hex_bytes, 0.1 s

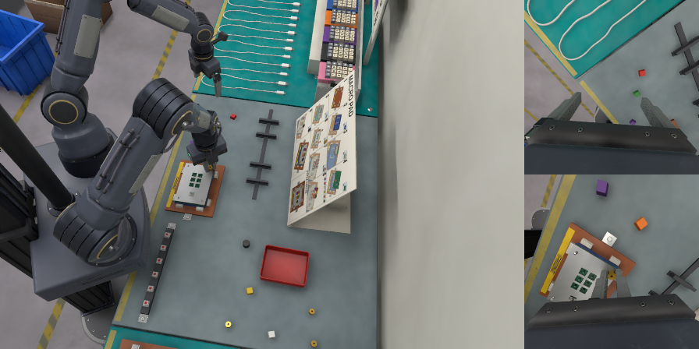R -142 1064 695, 0 100 0, 88 0 48, 14. L -163 985 981, 1 100 0, 66 -1 -75, 110. Base. Camera 1912, 2 85 53, 100 -2 0

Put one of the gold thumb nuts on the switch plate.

8008008007FD802AD9FFF800800800800800800010800800800
